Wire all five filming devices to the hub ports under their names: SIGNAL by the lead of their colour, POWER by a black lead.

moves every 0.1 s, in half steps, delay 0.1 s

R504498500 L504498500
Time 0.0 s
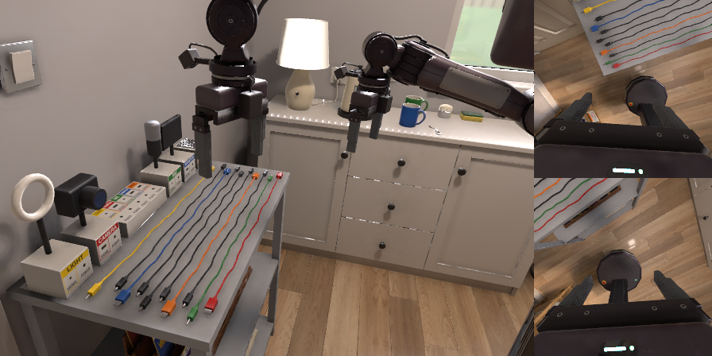C527 R563583456500600500563500578110e648552434 L491567385500600500563500578110e508447332

L502498500
R502500500 L496496496502498502500
R502500500 L487494491504498506500
L477492484505496510500
L469490480507496513500
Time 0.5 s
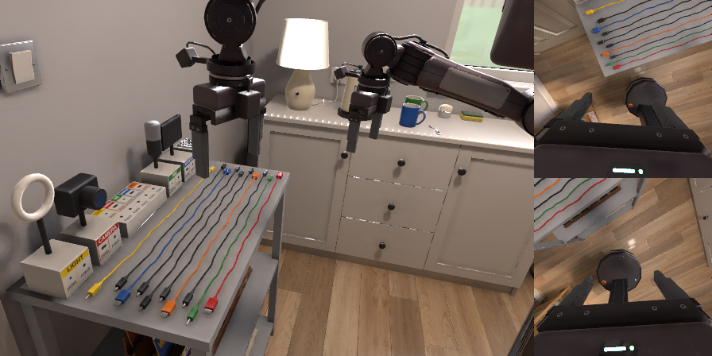C527 R563583456500600500563500578110e648552434 L489566384498600502562500579110e509447330

L464490476511494517500
L460492473513492519500
L460492471513492519500e520530437
L464494474513492521500e522542433
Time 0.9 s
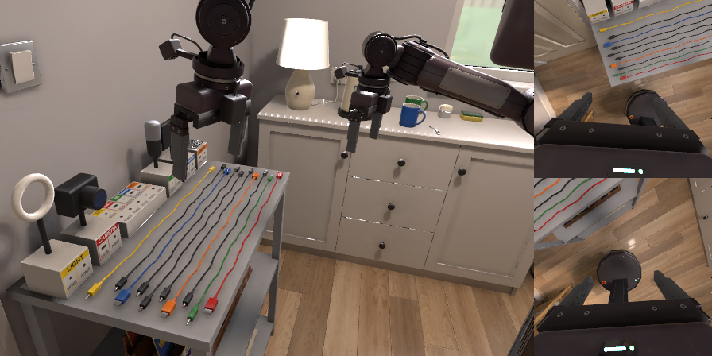C527 R563583456500600500563500578110e648552434 L479564378484598510557501582110e514451314

L469500480513492523500e524550435
L477504488513492521500e526558440
L486508499513494521500e526572446
L495512514513496519500e525584454
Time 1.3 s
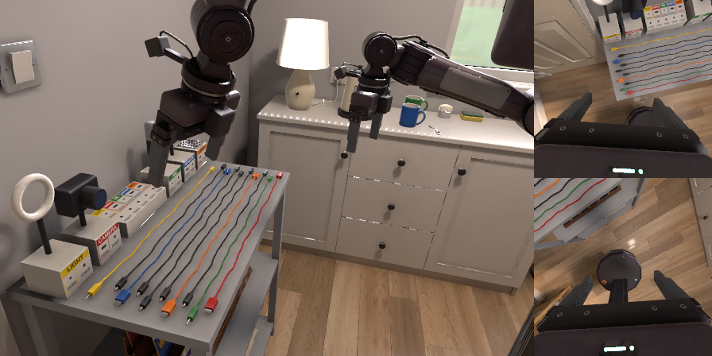C527 R563583456500600500563500578110e648552434 L473565374470594517553501585110e518461303

L502512528513496517500e522588467
L509512543513498517500e522594477
L518510559513502517500e519600489
L523502576511504515500e509600509
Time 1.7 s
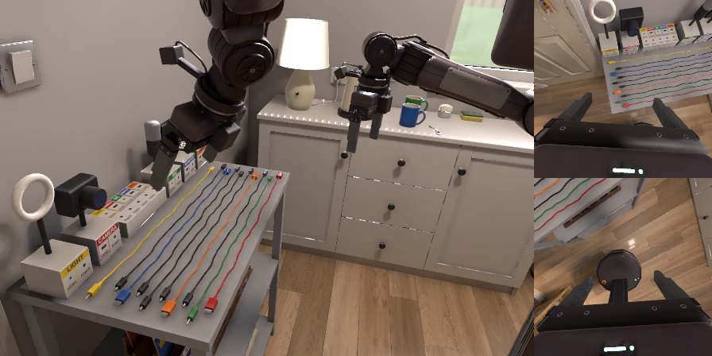C527 R563583456500600500563500578110e648552434 L473569382456586526551499586110e524486295

L529496584511506513500e507594520
L532488590509508513500e502588530
L536482591507508513500e497578540
L536476589507508513500e495566544
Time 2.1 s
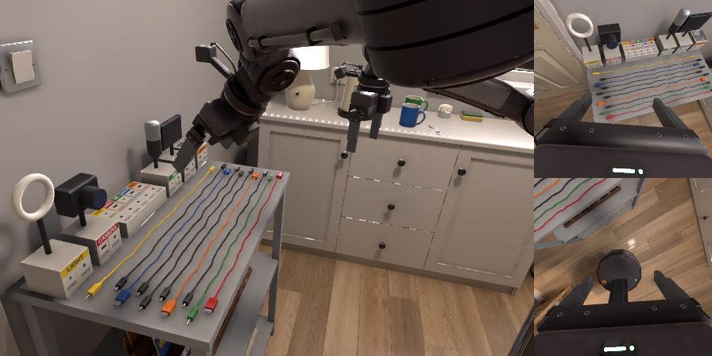C527 R563583456500600500563500578110e648552434 L477568399450580534554499584110e525501299

L535474580507510511500e495556544
L533472570507510509500e497546540
L530472558505508508500e495534538
L523478546504506506500e494524532
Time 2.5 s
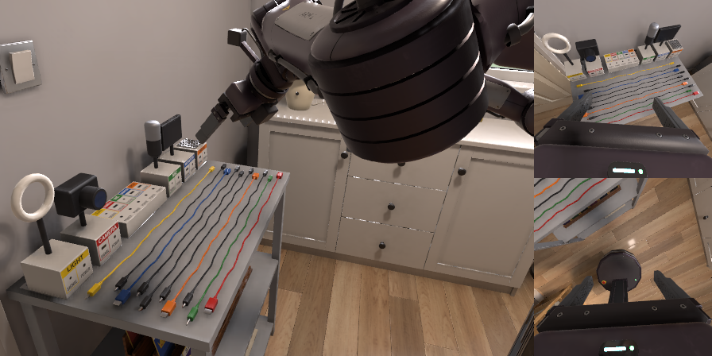C527 R563583456500600500563500578110e648552434 L484563417446573542560499580110e524514309

L518484531502504504500e494516524
L511490515e497510514
hold
L504498500
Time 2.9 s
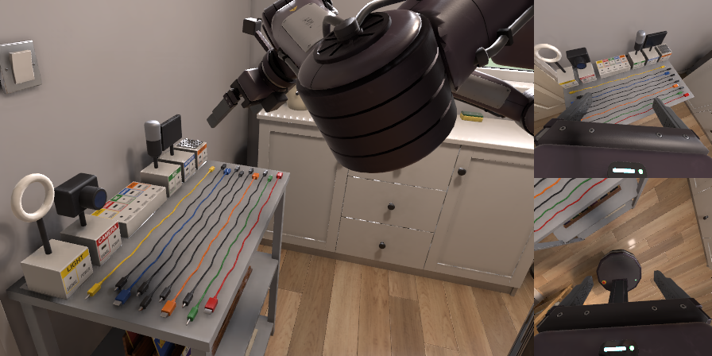C527 R563583456500600500563500578110e648552434 L488559425445571544563500578110e523518314

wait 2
L502498500
hold
L504496500
hold
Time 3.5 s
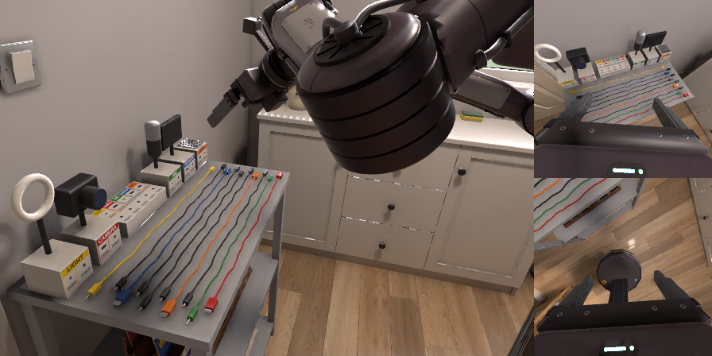C527 R563583456500600500563500578110e648552434 L488559425445571544563500578110e523518314

hold
hold
R500498504500500502500
R491494519501500510500
R477486547504500524500
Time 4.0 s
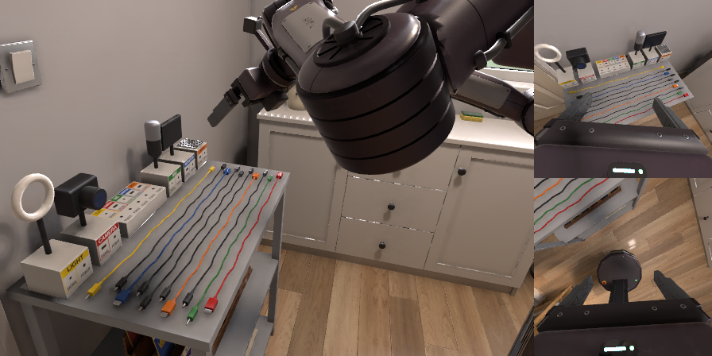C527 R563583457499600500563501578110e648552434 L488559425445571544563500578110e523518314

R465476576509500539500
R463462608517500547500
R473448633529502548500
R490438648539504547500
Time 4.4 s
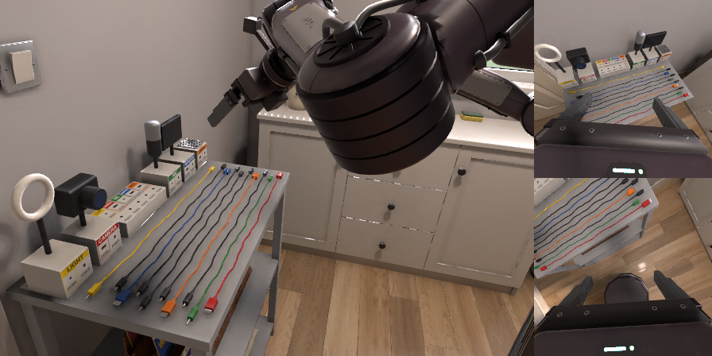C527 R555576476469595509561512578110e647552431 L488559425445571544563500578110e523518314

R510432649543506541500e509500493
R525432632544506531500e507498490
R531442600537506520500e508498497
R526462562525506512500e508500503
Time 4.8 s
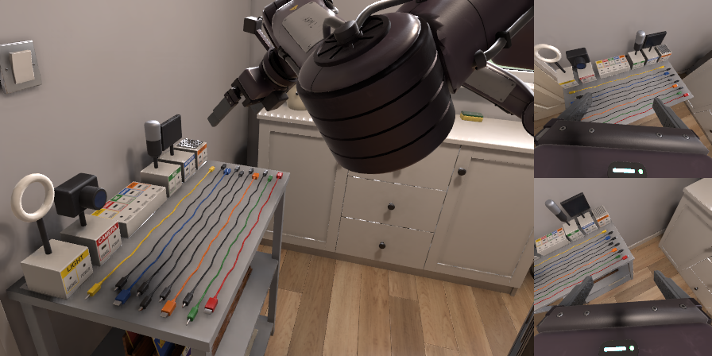C527 R557562506447576537561504579110e648552428 L488559425445571544563500578110e523518314

R514482527e508502505
R506494506504502500500e505502508
R504498502e504500506
Re502500504
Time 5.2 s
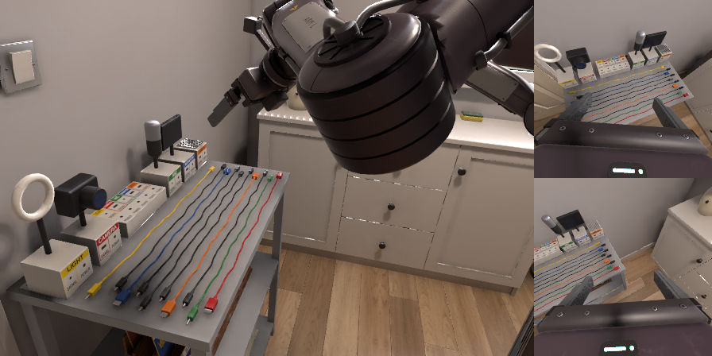C527 R559559512445571545563500578110e649551427 L488559425445571544563500578110e523518314

hold
hold
hold
B504499504
B511497512
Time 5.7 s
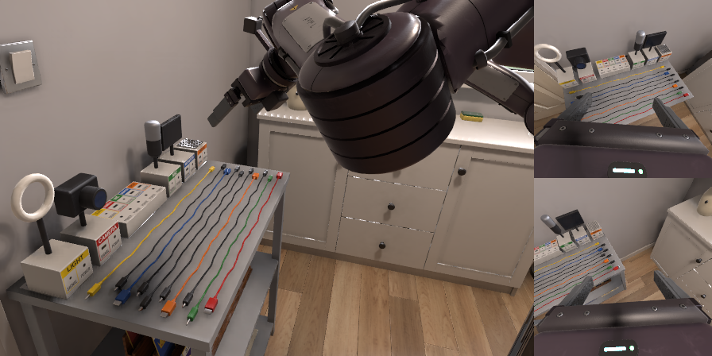C527 R559559512445571545563500578110e650551428 L488559425445571544563500578110e523518314

B520495521
B529493530
B537492538
B543491545
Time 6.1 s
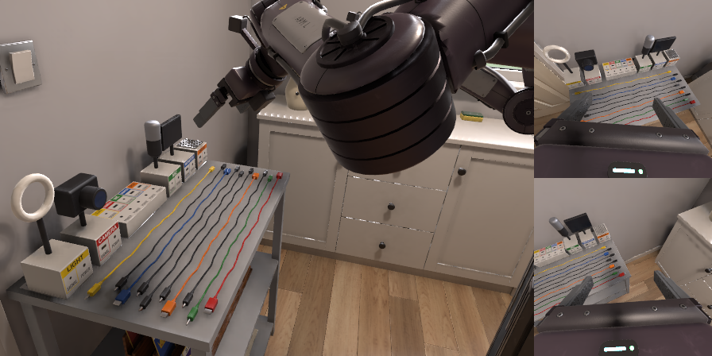C527 R543559515442571541557500582110e641551436 L479558422442571540557500582110e522518315

B547490549
B549489551
B549489552
B548490551
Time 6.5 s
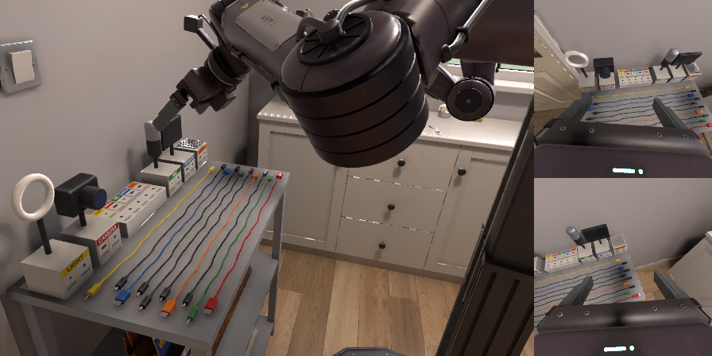C527 R509559518437571531544500590110e620551454 L460559417437571530543500590110e520518317

B546491549
B542491544
B536492538
R504498498 B529493530
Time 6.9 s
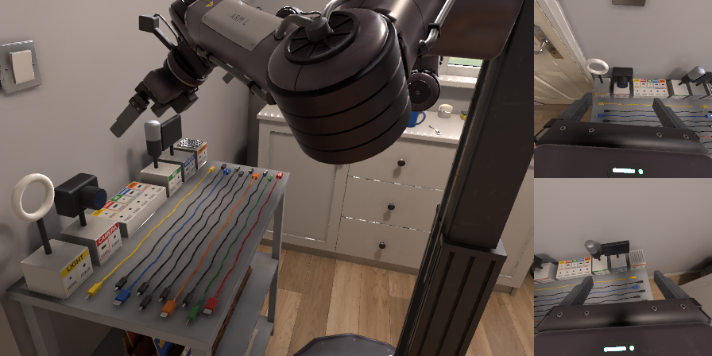C527 R477559515433571521530500595110e596551469 L444559408433571521530500595110e518518318

B520495522
B511497513
L508496499
hold
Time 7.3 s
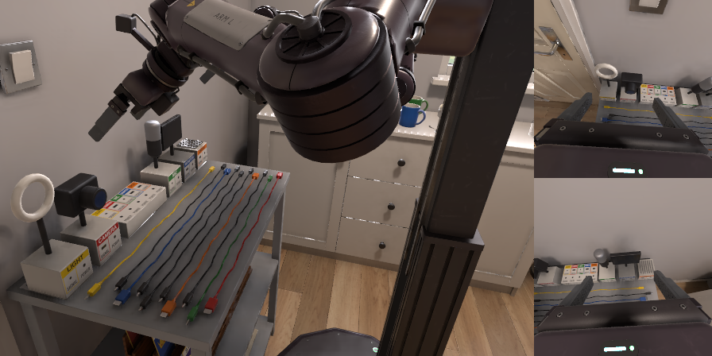C527 R465559513432571517525500597110e584551474 L438559404432571517524500597110e517518318

hold
hold
hold
hold
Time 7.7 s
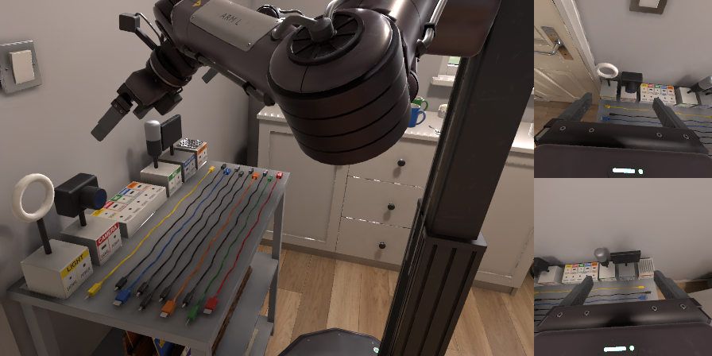C527 R466559512432571518525500597110e584551474 L439559403432571517524500597110e517518318

hold
hold
hold
hold
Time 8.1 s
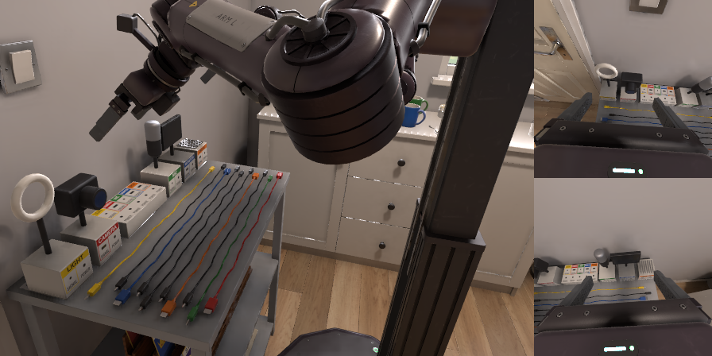C527 R466559513432571518525500597110e584551475 L438559404432571517524500597110e517518318

R502502502 L502500502
R500510502e496510502 L500508502e498512504
R502520502e496524504 L502520500e498524502
R504532500e496536502 L504532500e498536502
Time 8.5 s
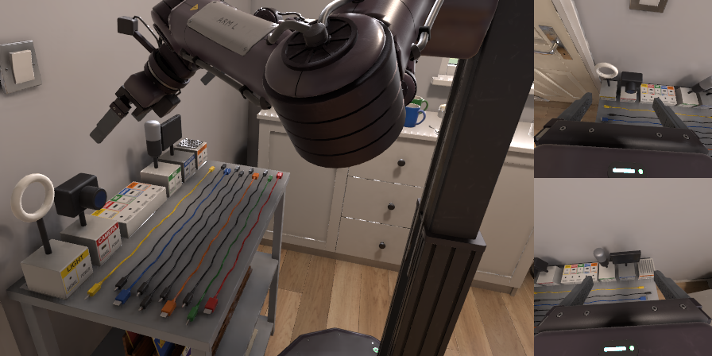C527 R465561513432571517525500597110e584552474 L438560404432571517524500597110e517519318

R504540500e498540500 L504542500e500542502
R502550500e500540500 L502550500e502542500
R502550500e500540502 L502548500e500540500
R504542502e498540502 L502540502e498540502
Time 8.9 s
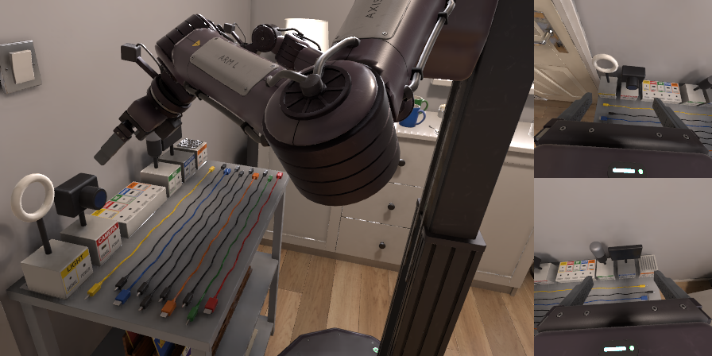C527 R466571513432571518525500597110e584560474 L438571404432571517524500597110e517527318

R504538502e498540502 L502538502e498540502
R502536500e496540502 L502536500e498542502
R502536500e496542502 L504536500e500542502
R502538500e496540502 L504536500e500542502
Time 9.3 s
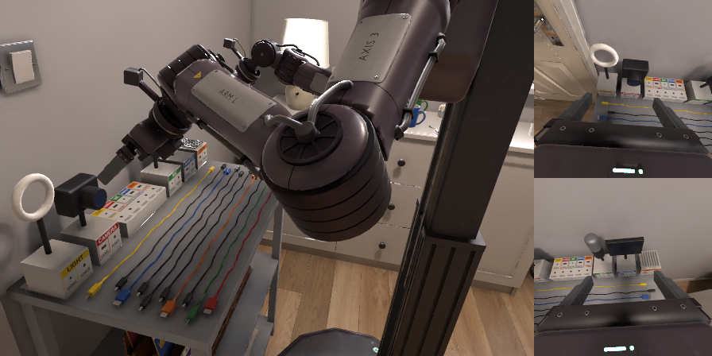C527 R466580513432571518525500597110e584569474 L438580404432571517524500597110e517536318

R504538502e496540502 L502538500e498542502
R504540502e498542502 L502540502e498542502
R502540500e498542502 L502540502e498542502
R502538500e496542502 L502536500e500544502
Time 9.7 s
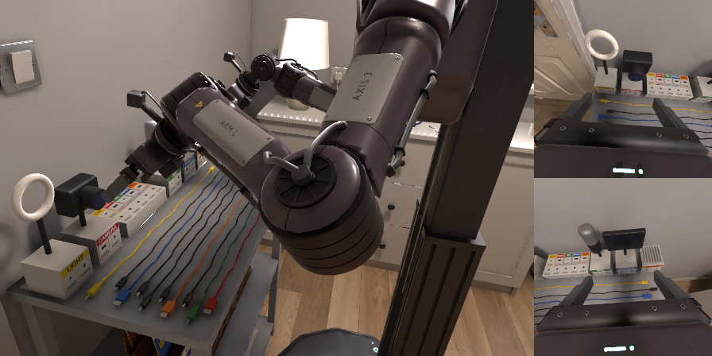C527 R466589513432571518525500597110e584578474 L438589404432571517524500597110e517545318

R502538502e496542502 L502536500e500544502
R502536502e496542502 L504536500e498544502
R502530500e494542502 L504530500e496544506
R502518500e494530502 L502518502e496534506
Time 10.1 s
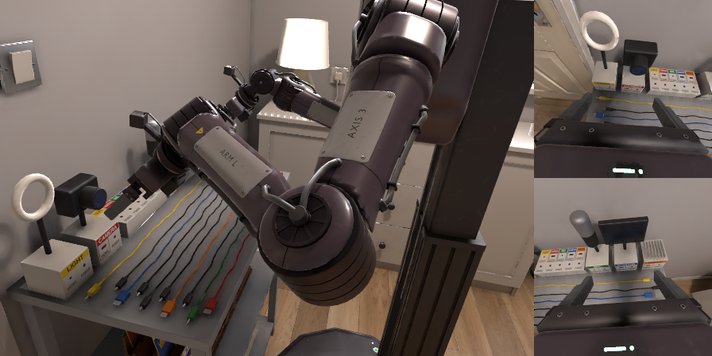C527 R466598513432571518525500597110e584588474 L438597404432571517524500597110e517554318

Re496512502
hold
hold
hold
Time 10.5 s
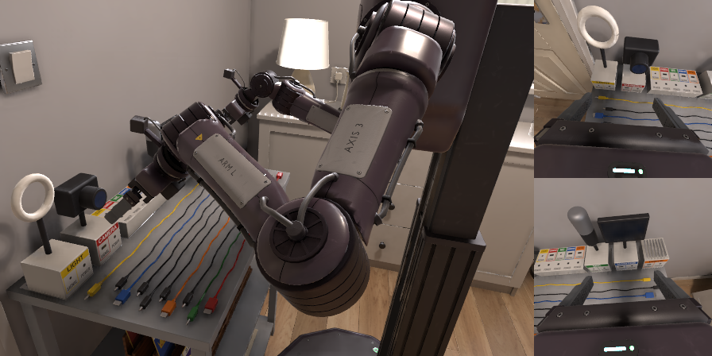C527 R466599513432571518525500597110e583592475 L438599404432571517524500597110e517558318

hold
hold
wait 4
R504506506498508500460 L502506498490508495460
R505512510496518498460 L502514494481516489460
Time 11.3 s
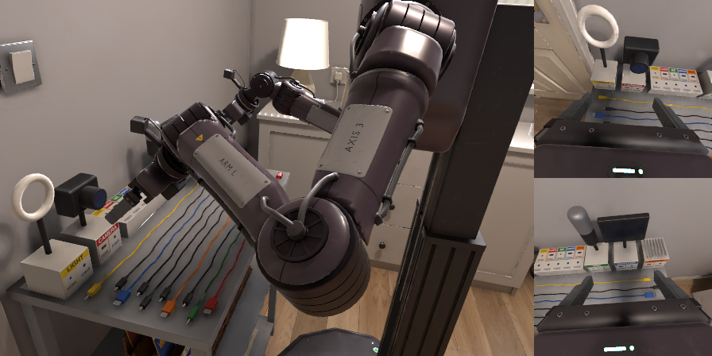C527 R466599513432571518526500597110e583591475 L438599404432572517525501597110e517558318

R505518514494526496460 L503522492475520484460
R507524516492532495500 L503526490467526482500
R509526519492536495460 L503530488463530480500e445500544
R509526519492536495460 L503532486461530477460e431476538
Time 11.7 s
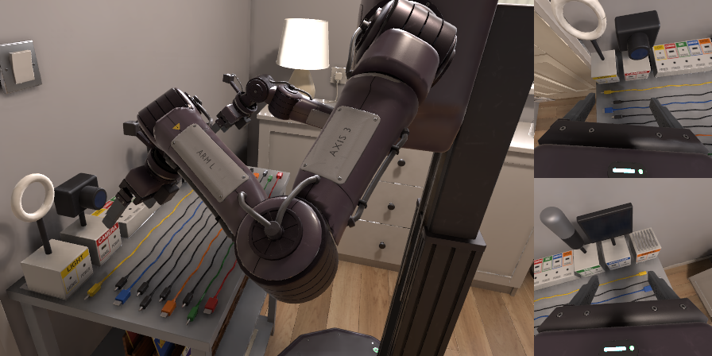C527 R467605516440574530549504587074e585590500 L439606401447584510546519587084e507561327

R509524519492534495460 L503528486463528480460e428452529
R509522515492532495460 L503524486467528480460e427428519
R511522515492532497460 L503524484467526480466e426414521
R511522515492534497461 L503526482465526480500e432414534
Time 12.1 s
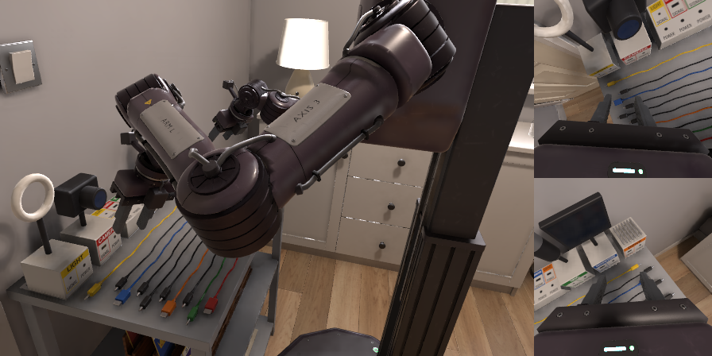C527 R468609520451578539567506574053e579586513 L439611399460592499565529570034e496552331

R509524515492536495500 L503526482463530480500e439422548
R509526517492536493500 L503526480461532477500e444428560
R511526517492538493500 L501526480461532477500e449436575
R511524515492538495500 L501526480461532477500e456448585
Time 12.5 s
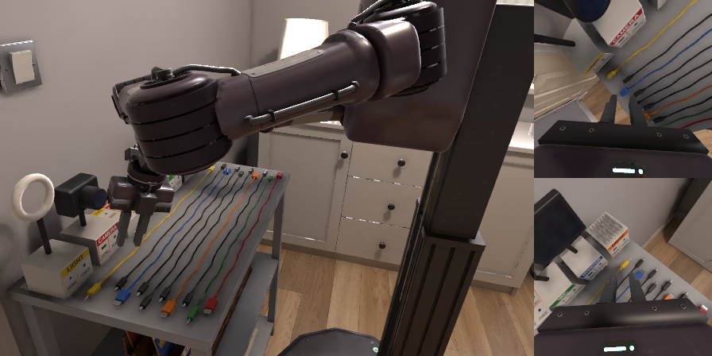C527 R470615523465582546585507551021e570580523 L439618395473594480584533543021e482534340

R511524515492538495500 L501526480461532477500e466464590
R511526513490538495500 L501524480459532477500e473474598
R511528513490540495500 L501524480459532477500e481486603
R513532513490544495500 L499524480461532477500e489498604
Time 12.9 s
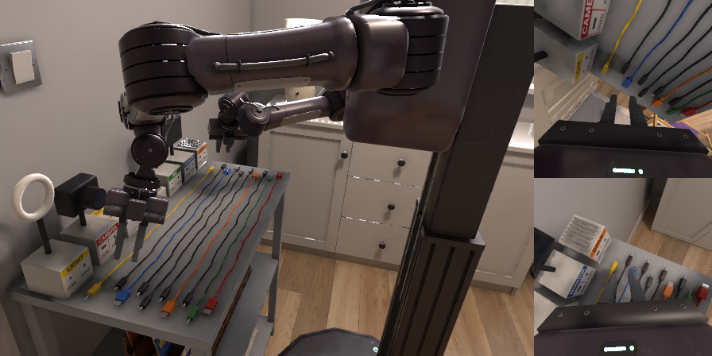C527 R472622527483586549597506523021e561577526 L438624390482589457596525512021e474525359

R513534515490546493500 L497526480463532478500e497510602
R513540513488546493500 L499530482463530480500e508528599
R511540511490542495500 L499532486467526482500e516542589
R510538505494532496500 L501532490477520486500e518544567
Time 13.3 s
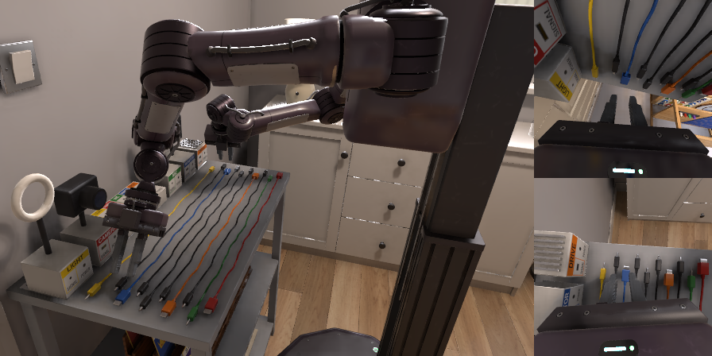C527 R474632531506590543599501484021e553579520 L437631386484575435598505481021e474529385

R506528500496518498500 L502526494486514493500
R504514498498508500500 L504514496494506498500
hold
L502498498500500500500
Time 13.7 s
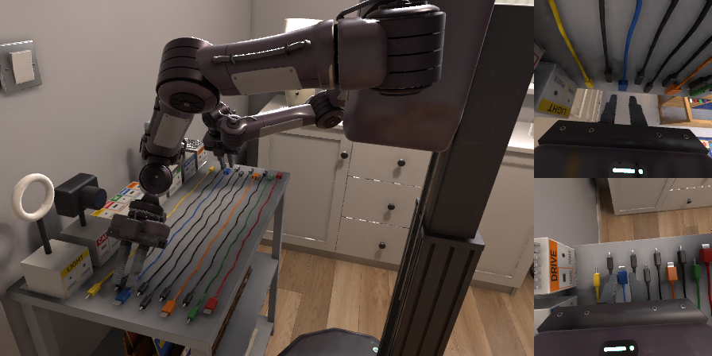C527 R475636531511591541597500474021e551580516 L437635386482571432597500475021e476533390

R500496498
hold
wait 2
R504496498 L502498496
hold
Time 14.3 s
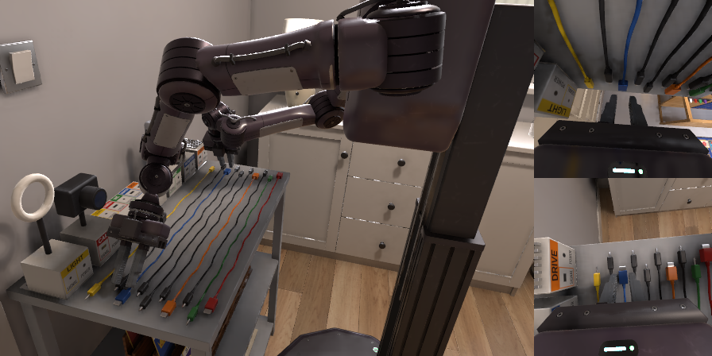C527 R475636531511591541597500475021e551580516 L437635386482571432597500475021e476533390

R502496498 L502498496
hold
hold
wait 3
R502508498 L500510498
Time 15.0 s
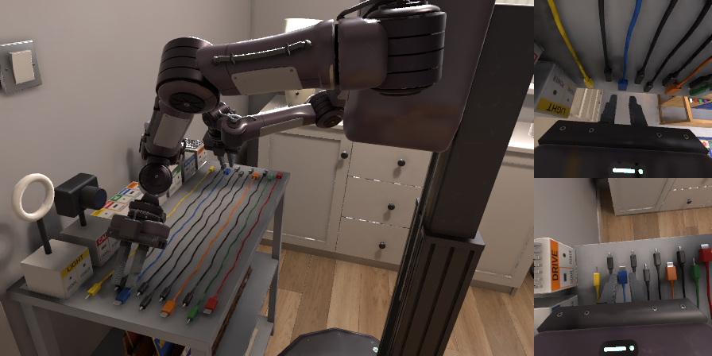C527 R475635531511591541597500475021e551580517 L437635385482571432597500475021e476533390

R500520498 L498522496
R500524498 L498524496
R500522498 L498524496
R502520498 L500520498
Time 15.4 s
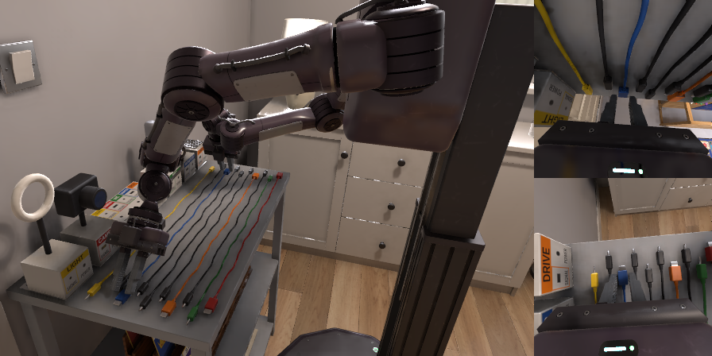C527 R475640531511591541597500475021e551582513 L436639385483571432597500475021e477536391

R504518498 L504516500500502500500
L502508500
L502504498
R502504498
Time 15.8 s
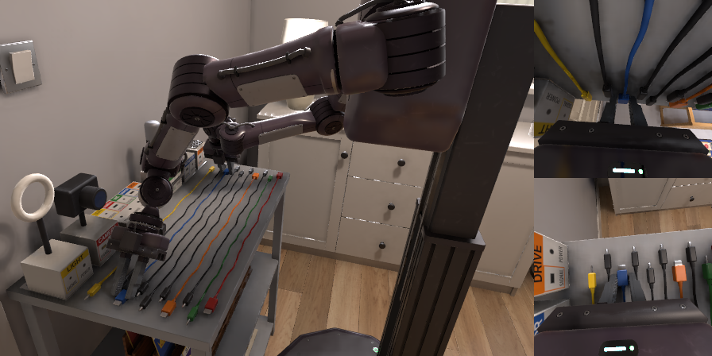C527 R475642531510591541597500475021e551583510 L436642385482570431597500474022e478539393

hold
R502504498500500500479 L502504498502500500479
hold
hold
hold
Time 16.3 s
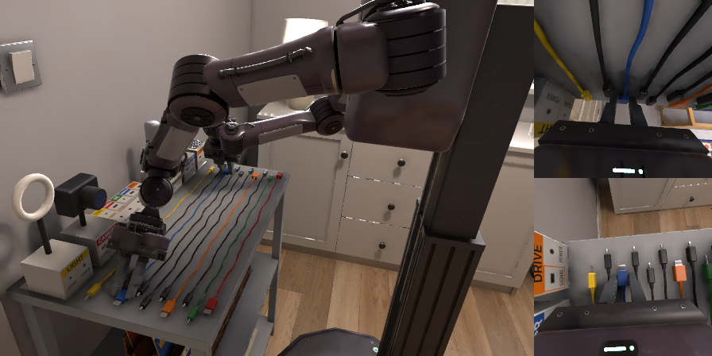C527 R475642531511591541597500475021e551583510 L436642385482571432597500474022e478539393

hold
hold
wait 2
R500490496 L506484502504496500500
R502476494500498500500 L510464507510492505500
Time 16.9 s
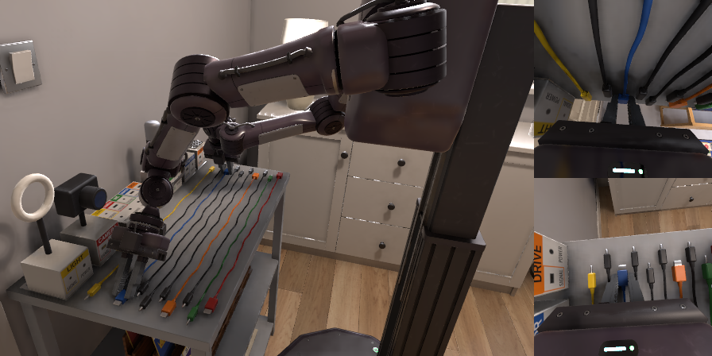C527 R475642531511591541597500475017e551583510 L436642385482571432597500474017e478539393

R508466495500486500500 L521458511521482513500
R517464491500474500500 L535466518533472520500
R521470487500466500500 L538470525541468523500
R521476487500462500500 L536472524543466523500
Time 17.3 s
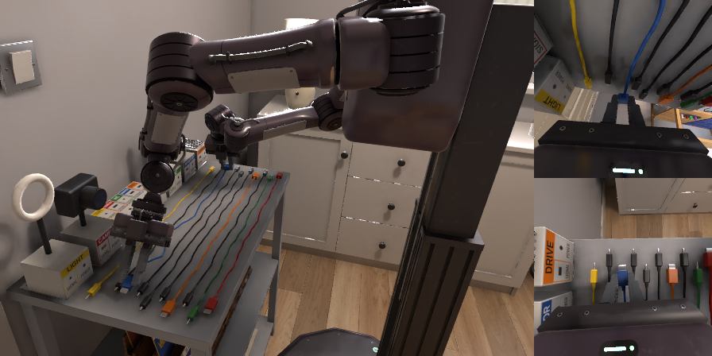C527 R476637530506591542599500485017e555581516 L440635388483579441599513488017e473529381

R519480487500460500500 L534476526541466523500e499468424
R517482489500460500500e546510499 L532476528541468523500e505472428
R519484489500460500500e546514497 L530474530541468523500
R519484487500460500500 L528474532541466521500
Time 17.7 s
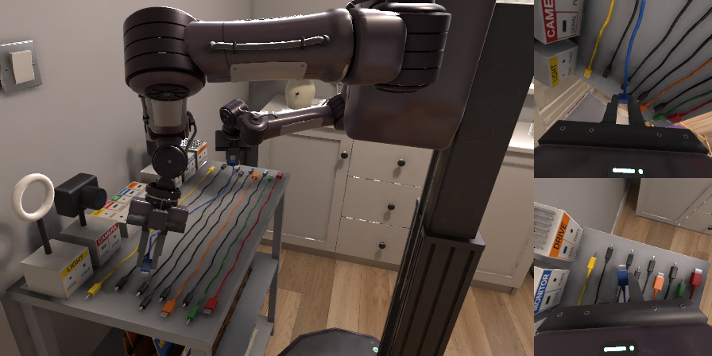C527 R480632527493591541599500516017e566582518 L448629395479591464593530520017e473521363

R515482487500462500500 L523472540541466523500
R511486483500462500500 L519476547541468523500
R505486482500460500500 L512476561541468523500
R501488482502460500500 L503476572541468523500
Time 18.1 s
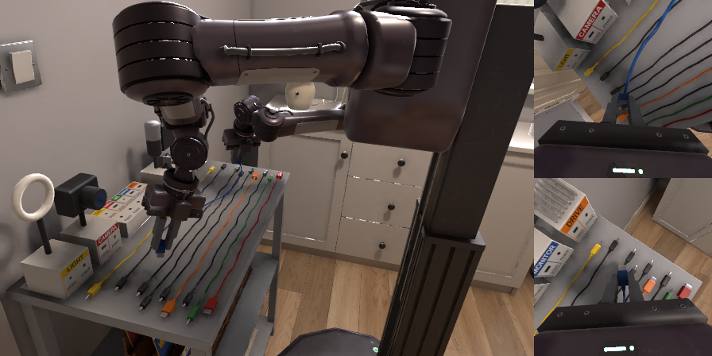C527 R483628524480591536587500549017e579586512 L453622405467594489576533556017e476520349

R495490482502462502500 L488478593539468523500e494512530
R489492481500462502500 L477482613537470520500e486516557
R483496479500460500500 L472484620533474518500e486526567
R476498476500460500500 L468484620533474518500e489528571
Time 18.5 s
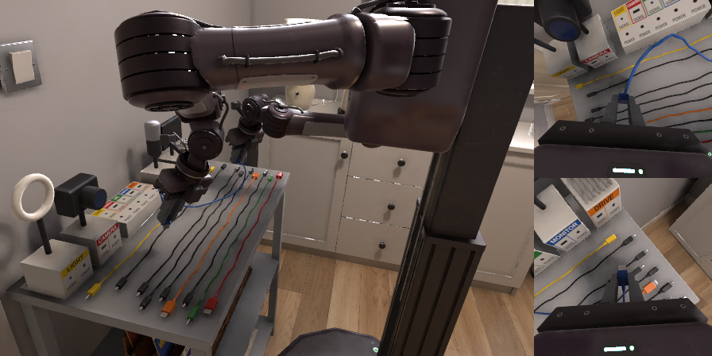C527 R482626520470591530571500570017e584589502 L450618424454589504556525579017e475522355

R466498474500460500500 L468484618533474520500e493524580
R460502469500460500500 L466482618533474520500
R456504471500462502500 L458482614531476518500
R452508475500464502500 L445488605527480516500e512542565
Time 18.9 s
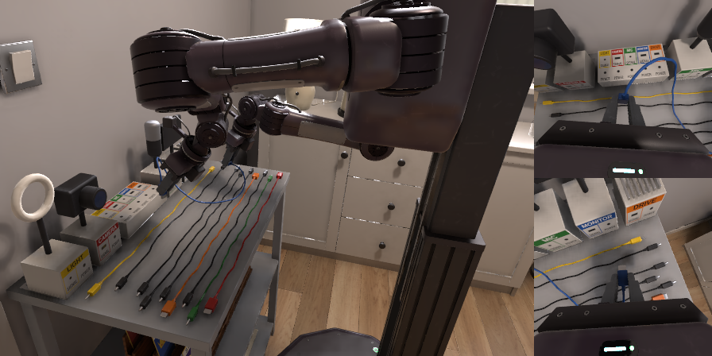C527 R475627514463591519546500589017e581592487 L442615451440579514536511593017e473529372

R447518484500472500500 L425500577517488511500e512528555
R442524494500482500500 L411516546508494507500e509510547
R446522502 L426542525e511514541
R455516509 L453562511e514526533
